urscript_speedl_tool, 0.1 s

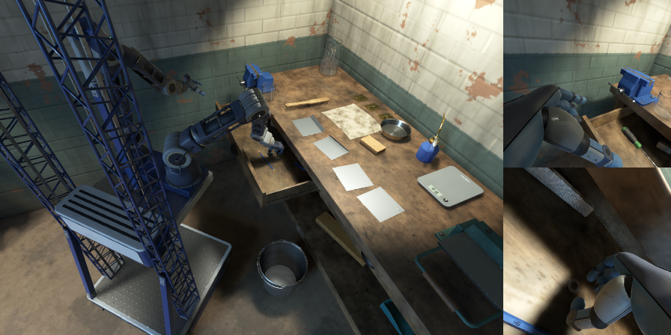R 137 1094 1156, -1 100 0, 95 0 31, 19, tips 13 17 90, 14 61 91, 5 37 62, -8 34 55. L -250 793 1326, 80 56 20, 24 1 -97, 61, tips 13 11 103, 13 -89 104, 5 -37 63, -8 -33 56. Camera 1822, 0 72 69, 100 -1 0

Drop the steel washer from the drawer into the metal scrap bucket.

speedl(in_tool([0.000, 0.022, 0.020, 0.00, 0.00, 0.00]), a=5) # right
rq_move(187) # right
set_thumb([0.000, 0.000, 0.000]) # right
set_index([0.000, 0.000, 0.000]) # right
set_middle([0.000, 0.000, 0.000]) # right
set_ring([0.000, 0.000, 0.000]) # right
speedl(in_tool([0.000, 0.000, 0.000, 0.00, 0.00, 0.00]), a=5) # left
rq_move(63) # left
set_thumb([0.000, 0.000, 0.000]) # left
set_index([0.000, 0.000, 0.000]) # left
set_middle([0.000, 0.000, 0.000]) # left
set_ring([0.000, 0.000, 0.000]) # left
